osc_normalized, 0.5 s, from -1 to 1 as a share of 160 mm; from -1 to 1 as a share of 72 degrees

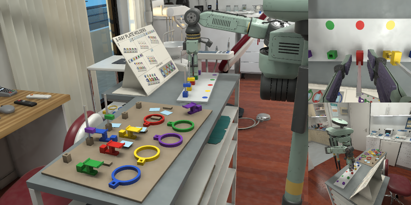R 707 -186 82, 1 -1 -100, -45 89 -1, 36. Base. Camera -137 894 468, 67 -64 -37, -71 -70 -7

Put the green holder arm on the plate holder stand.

[-0.019, 0.100, 0.605, 0.000, 0.000, 0.000, 0.40, 0.000, 0.000, 0.000]
